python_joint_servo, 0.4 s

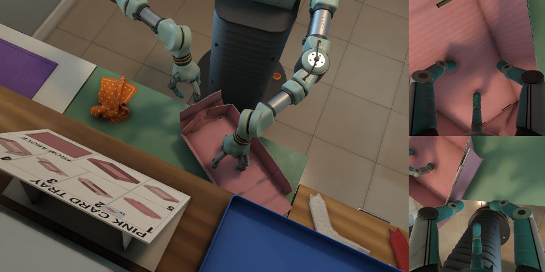R joints 97 42 -96 108 -114 81 -6, 522 -135 99, 21 26 -94, -61 -72 -33, 55, tips 0 -36 146, 31 18 147, -31 18 147. L joints 85 7 -88 43 -117 83 -29, 705 50 26, 23 -20 -95, 73 -61 31, 84, tips 0 50 147, 44 -25 146, -43 -25 146. Torso joints 252. Base. Camera 1122 56 1191, -38 -8 -92, -28 96 3
right.servo_j([1.700, 0.726, -1.671, 1.890, -1.992, 1.421, -0.098])
right.gripper.move(0.055)
right.move_thumb(0.000, -0.036, 0.146)
right.move_index(0.031, 0.018, 0.147)
right.move_middle(-0.031, 0.018, 0.147)
left.servo_j([1.483, 0.126, -1.531, 0.742, -2.037, 1.441, -0.499])
left.gripper.move(0.084)
left.move_thumb(0.000, 0.050, 0.147)
left.move_index(0.044, -0.025, 0.146)
left.move_middle(-0.043, -0.025, 0.146)
torso.move(0.252)
base.move(0.000, 0.000, 0.000)

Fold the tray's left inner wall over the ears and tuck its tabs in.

right.servo_j([1.703, 0.729, -1.670, 1.902, -1.995, 1.423, -0.090])
right.gripper.move(0.056)
right.move_thumb(0.000, -0.037, 0.147)
left.servo_j([1.502, 0.160, -1.508, 0.807, -2.039, 1.414, -0.447])
left.gripper.move(0.083)
left.move_index(0.040, -0.034, 0.147)
left.move_middle(-0.042, -0.024, 0.147)
